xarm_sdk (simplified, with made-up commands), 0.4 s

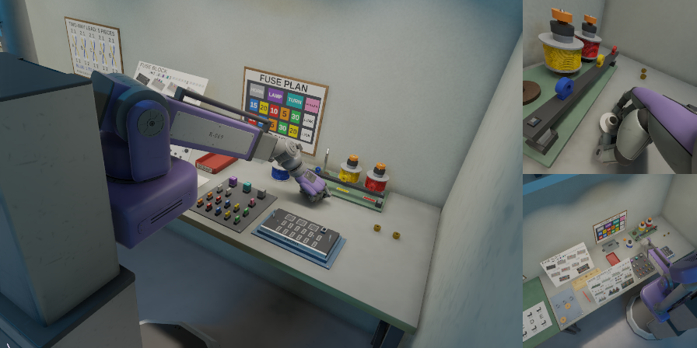R 614 -250 0, 34 2 -94, 3 -100 0, 17, tips 17 21 105, 17 75 105, 7 32 69, -7 29 65, -17 31 57. Base. Camera -396 -541 656, 77 40 -49, 50 -86 10
arm.set_servo_cartesian([613.9, -249.7, 0.3, -179.7, -19.9, 1.8])
arm.set_gripper_position(156)
arm.move_thumb(17.1, 21.4, 104.7)
arm.move_index(16.7, 74.6, 104.6)
arm.move_middle(6.6, 32.4, 69.5)
arm.move_ring(-7.4, 28.7, 65.3)
arm.move_little(-17.0, 30.7, 57.3)
base.move(0.0, 0.0, 0.0)

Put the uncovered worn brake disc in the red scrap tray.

arm.set_gripper_position(294)
arm.move_thumb(15.1, 11.4, 109.7)
arm.move_index(14.7, 83.6, 110.6)
arm.move_middle(6.6, 35.4, 84.1)
arm.move_ring(-8.4, 30.7, 74.8)
arm.move_little(-18.1, 31.6, 68.1)
base.move(-0.1, 0.1, 0.0)
